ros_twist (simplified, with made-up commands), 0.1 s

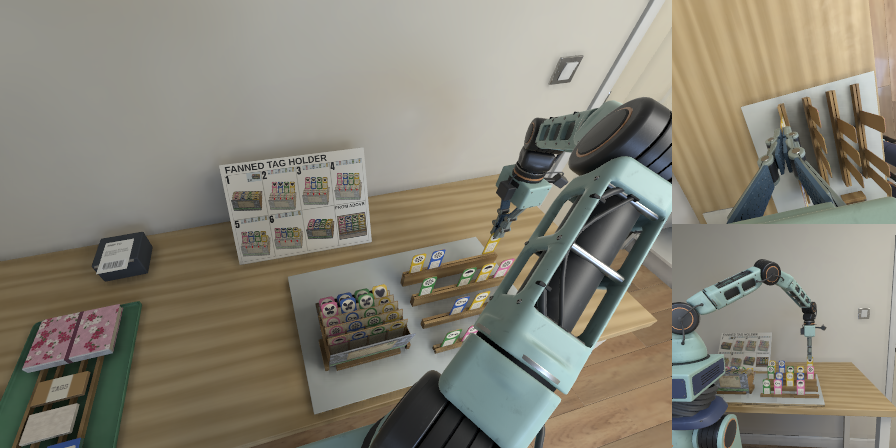R 456 -458 167, 0 -1 -100, -100 0 0, 0. Base. Head -15 45. Camera -1 114 783, 68 -18 -71, -26 -97 0

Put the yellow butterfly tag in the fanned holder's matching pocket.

twist: {linear: {x: -0.007, y: 0.089, z: 0.201}, angular: {x: -0.06, y: 0.19, z: 0.00}}
gripper: {position: 0.000}
cmd_vel: {linear: {x: 0.000, y: 0.000}, angular: {z: 0.00}}
head: {pan: 0.00, tilt: 0.00}
